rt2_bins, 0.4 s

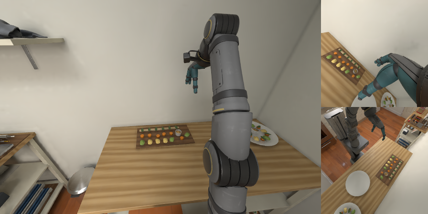R 464 -17 514, 0 0 -100, 100 0 0, 81, tips 13 -10 103, 18 89 104, 3 90 105. Base. Camera 29 151 689, 85 -8 -52, -9 -100 0

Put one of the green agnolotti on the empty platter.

0 128 128 128 128 128 128 0 128 128 128 128 128 128 128 128 128 136 138 127
